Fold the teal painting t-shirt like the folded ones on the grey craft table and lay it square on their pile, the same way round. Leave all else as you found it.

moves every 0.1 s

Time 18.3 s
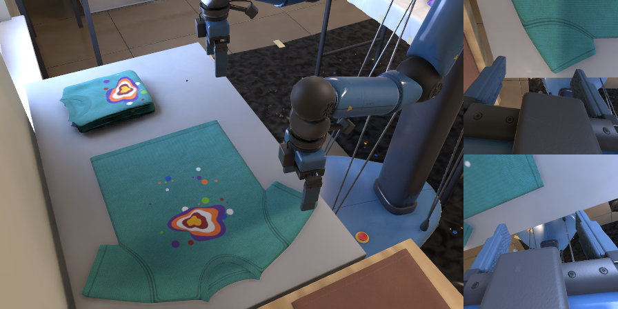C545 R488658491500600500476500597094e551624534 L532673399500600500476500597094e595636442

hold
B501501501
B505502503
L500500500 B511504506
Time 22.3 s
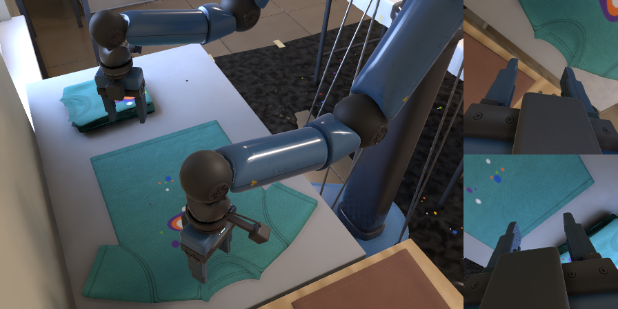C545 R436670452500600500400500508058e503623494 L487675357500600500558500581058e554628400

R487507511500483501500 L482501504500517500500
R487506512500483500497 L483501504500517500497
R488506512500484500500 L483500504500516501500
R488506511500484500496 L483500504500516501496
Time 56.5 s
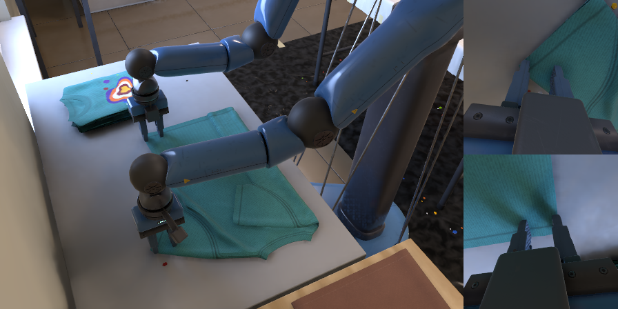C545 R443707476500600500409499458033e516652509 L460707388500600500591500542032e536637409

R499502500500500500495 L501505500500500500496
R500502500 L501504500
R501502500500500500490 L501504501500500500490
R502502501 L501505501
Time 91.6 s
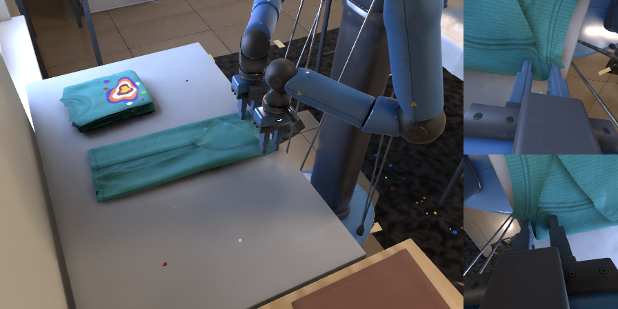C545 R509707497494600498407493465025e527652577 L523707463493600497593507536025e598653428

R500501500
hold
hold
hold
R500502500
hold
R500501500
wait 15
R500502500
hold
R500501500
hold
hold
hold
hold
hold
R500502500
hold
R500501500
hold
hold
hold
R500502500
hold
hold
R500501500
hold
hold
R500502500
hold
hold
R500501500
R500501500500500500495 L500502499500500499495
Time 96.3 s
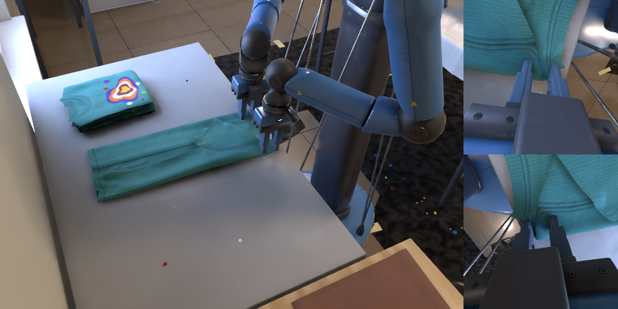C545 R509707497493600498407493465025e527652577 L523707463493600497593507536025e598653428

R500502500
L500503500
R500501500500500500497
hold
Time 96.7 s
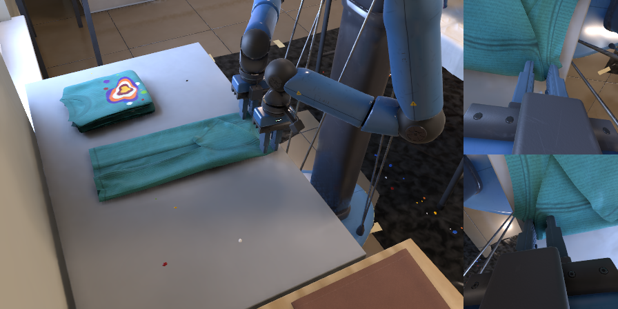C545 R509707497493600498407493465018e527652577 L522707463494600497593507536021e597653429

R500502500 L501503500500501500497
R500502500500500499497 L501503500500501500494
hold
hold
hold
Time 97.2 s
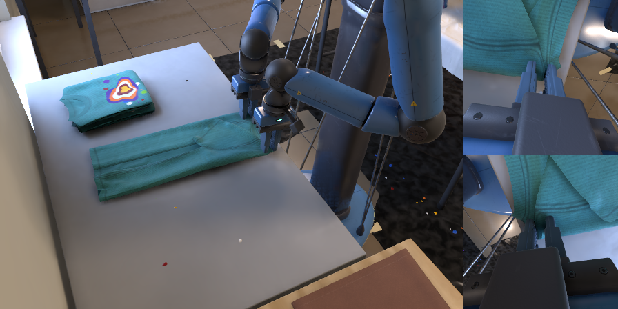C545 R509707497494600497407493465016e527652577 L522707463493600497593507536016e598653428

R500502501500500500495 L501502499500500499495
hold
R501501501500500500497 L500503500500500500497
hold
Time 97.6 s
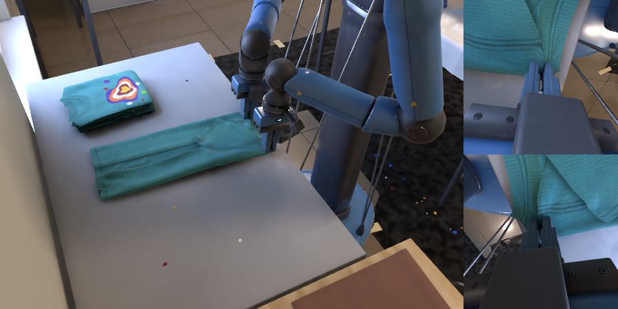C545 R509707497493600497407493465007e527652577 L522707463493600497593507536008e598653428

R500502500500500499497 L501503500500500499497
hold
R500502500501500500504 L501503500500500499505
hold
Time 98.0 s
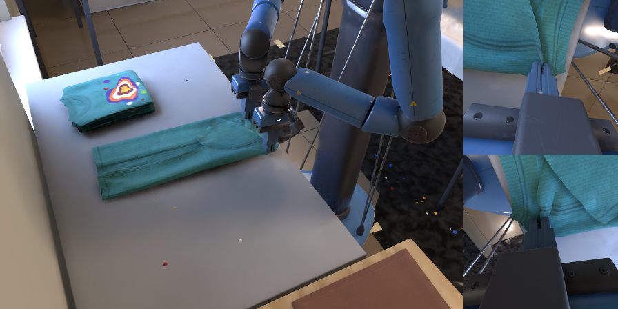C545 R509707497494600497407493465003e527652577 L522707463494600497593507536003e597653429

R500502500500500500495 L501502500500500500495
L500503500
hold
hold
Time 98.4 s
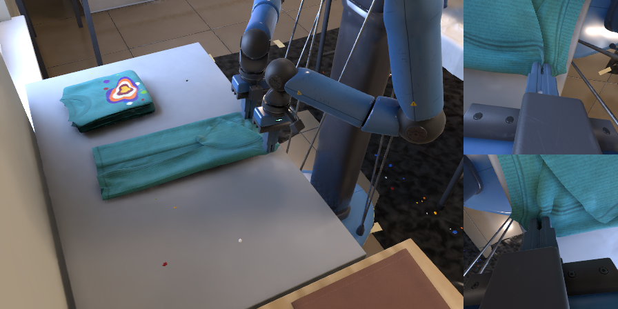C545 R509707497493600497407493465004e527652577 L522707463493600497593507536002e598653428

hold
hold
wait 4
R498497500500500501500 L499498499499500500500
R496492499499500502500 L497493498499500501500
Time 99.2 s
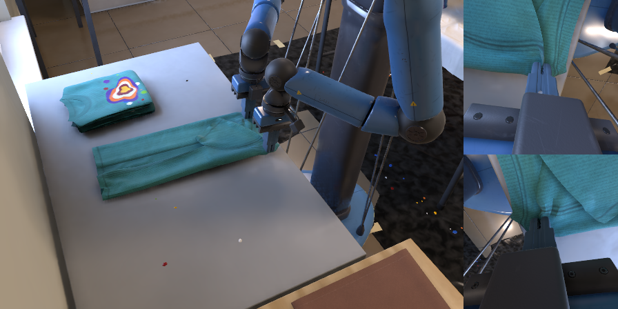C545 R509706497493600497407492465003e527652577 L522706463493600497593508536002e597653428

R494487498498500503500 L494487498499501503500
R492483498498500504500 L493483497498501504500
R491482497498500504500 L492482497497500504500
R491482496498500504500 L490482497498500504500
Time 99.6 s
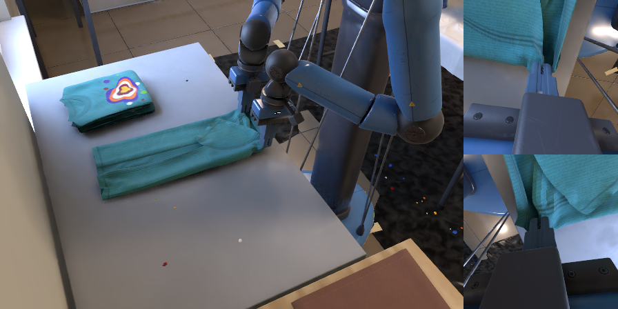C545 R506699496488599494407487465003e528652577 L519699462488599494593513535002e596653429

R490483496498500505500 L489483496498500504500
R490484496498500505500 L489484496498500504500
R489484496498500505500 L489484496497500505500
R488484496498500505500 L488484496497500506500
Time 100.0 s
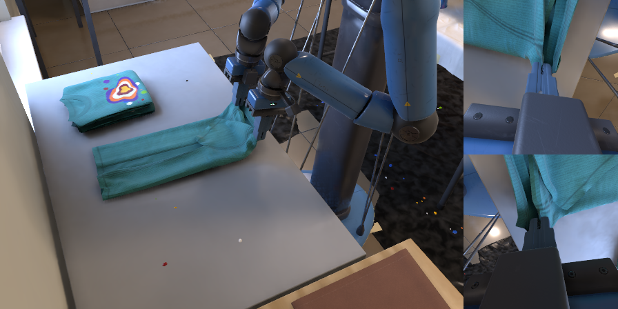C545 R501692494481598491409479465003e528652576 L514692460481598491592521534002e594654430

R487485495497500506500 L488485495497500506500
R487485494497500506500 L487485495497500506500
R486486494497500506500 L486486494497500506500
R485486494497500506500 L485486494497500506500
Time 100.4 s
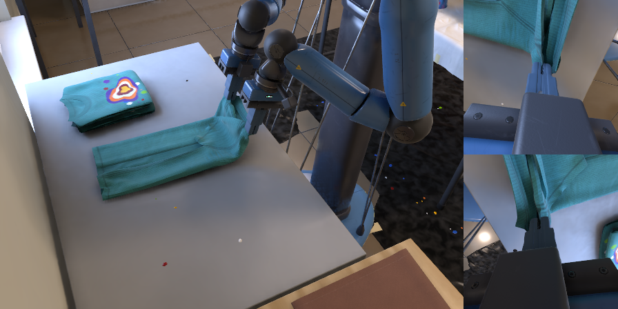C545 R495685492473595487411470466003e528653574 L509685458473595487589530533002e592655431

R484486494497500507500 L484486494497500506500
R483486494498500507500 L483487494497500506500
R483487494498500506500 L482487494497500506500
R482488493497500506500 L482487493497500506500
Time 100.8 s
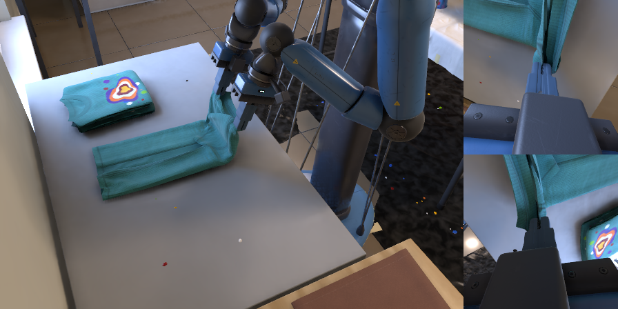C545 R488679489464592484414461467003e529654571 L501679455464592483586539532002e589656434

R481489493497500505500 L482488493498500506500
R482489493498500504500 L482489493498500505500
R489493496499500503500 L489493496
R497498499
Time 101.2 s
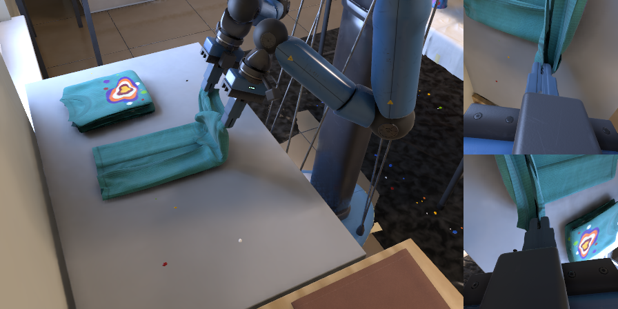C545 R481675487459589481417455469003e530655566 L494675452459589480584545531002e585657437

L500500500
hold
hold
hold
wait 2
